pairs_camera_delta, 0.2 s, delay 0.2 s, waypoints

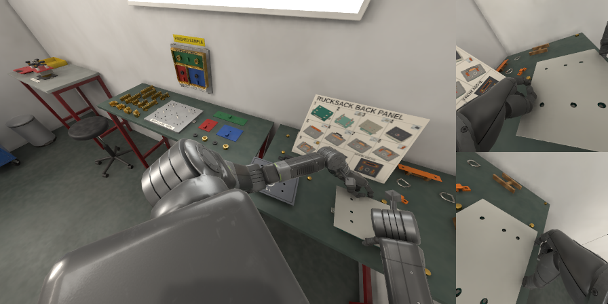R 495 313 486, 5 59 81, 86 38 -33, 50, tips 11 3 124, 14 94 126, 7 44 73, -10 40 65, -21 39 58. L 504 182 626, 17 84 52, -98 10 15, 0, tips 33 -78 94, 29 -109 121, 5 -40 64, -10 -37 59, -22 -38 54. Base. Head 67 48. Camera 1473, 0 -67 -74

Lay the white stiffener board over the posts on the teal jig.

R: position x=+0 y=+3 z=+7 rotation rx=-0.1 ry=-0.3 rz=-1.0 grip=-1 thumb thumb_x=+4 thumb_y=+0 thumb_z=+0 index index_x=+1 index_y=+0 index_z=+0 middle middle_x=+0 middle_y=+0 middle_z=+0 ring ring_x=+0 ring_y=+0 ring_z=+1 little little_x=+0 little_y=+0 little_z=+0 | L: position x=+1 y=+7 z=+4 rotation rx=-0.3 ry=+0.3 rz=-0.9 thumb thumb_x=+0 thumb_y=-1 thumb_z=+0 index index_x=+3 index_y=+3 index_z=+1 ring ring_x=+0 ring_y=+0 ring_z=+0 little little_x=+0 little_y=+0 little_z=+0 | base forward=+0 left=+0 turn_left=+0.0 | head pan=-0.5 tilt=-0.1
